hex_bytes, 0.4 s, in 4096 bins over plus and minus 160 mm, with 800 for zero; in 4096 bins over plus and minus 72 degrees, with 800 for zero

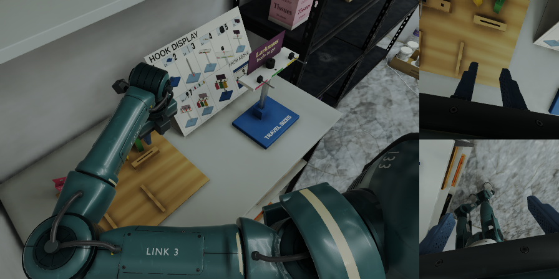R 596 386 516, -1 100 -4, 100 1 -9, 110. L -153 535 402, -17 98 14, 69 1 72, 34. Base. Camera 756, -2 81 58, 100 2 0

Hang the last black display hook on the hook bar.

8008008008008008000009A6455A717F580E811B0E800800800
